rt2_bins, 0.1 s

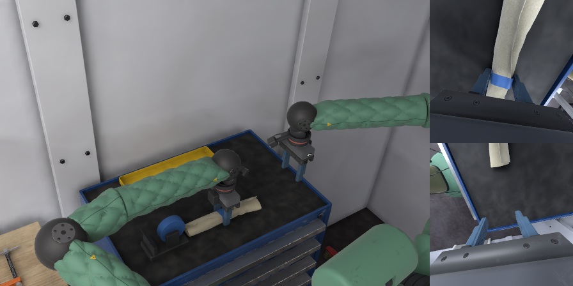R 591 -237 119, 0 0 -100, 100 1 0, 60. L 616 0 15, 0 0 -100, -100 0 0, 46. Base. Camera -258 606 1148, 66 -42 -62, -51 -86 4

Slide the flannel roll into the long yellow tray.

0 128 128 128 128 128 128 118 128 128 128 128 127 128 149 128 128 128
